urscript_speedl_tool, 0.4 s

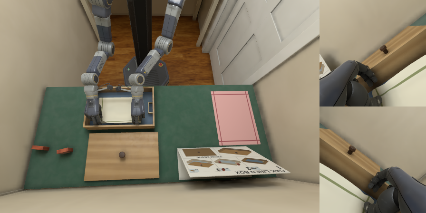R -307 886 220, 5 92 -39, 4 -39 -92, 30, tips 15 24 125, 24 69 125, 7 69 125, -10 40 66, -21 39 60. L -98 890 224, 2 92 -39, -4 39 92, 29, tips 15 -24 124, 23 -69 125, 6 -66 125, -10 -41 66, -21 -39 60. Base. Camera 1735, 5 94 33, 100 -5 0

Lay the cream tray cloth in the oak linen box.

speedl(in_tool([0.005, 0.046, -0.117, 0.15, 0.02, 0.01]), a=5) # right
rq_move(176) # right
set_thumb([0.000, 0.000, 0.000]) # right
set_index([0.000, 0.000, 0.000]) # right
set_middle([0.000, 0.000, 0.000]) # right
set_ring([0.000, 0.000, 0.000]) # right
set_little([0.000, 0.000, 0.000]) # right
speedl(in_tool([0.000, -0.045, -0.117, -0.14, 0.00, 0.00]), a=5) # left
rq_move(173) # left
set_thumb([0.000, 0.000, 0.000]) # left
set_index([0.000, 0.000, 0.000]) # left
set_middle([0.000, -0.002, -0.002]) # left
set_ring([0.000, 0.000, 0.000]) # left
set_little([0.000, 0.000, 0.000]) # left
set_base([0.000, 0.000, 0.000])
